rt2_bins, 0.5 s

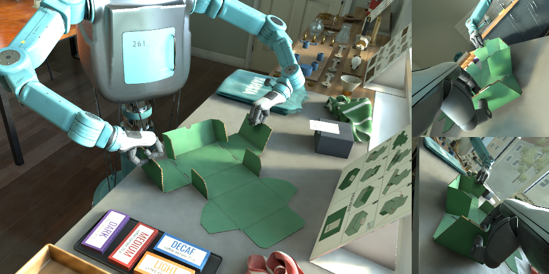R 524 -177 65, 6 34 -94, 16 93 34, 0, tips 17 33 106, 20 50 105, 7 46 70. L 506 204 63, 8 -33 -94, -23 91 -34, 0, tips 18 -33 106, 20 -49 104, 6 -46 72. Base. Camera 1247 -520 688, -68 49 -55, 54 84 8

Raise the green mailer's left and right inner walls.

0 127 157 161 121 129 129 255 128 131 128 129 123 127 128 128 123 129 99 161 135 130 128 255 128 128 128 128 128 128 128 127 126 128 128 128
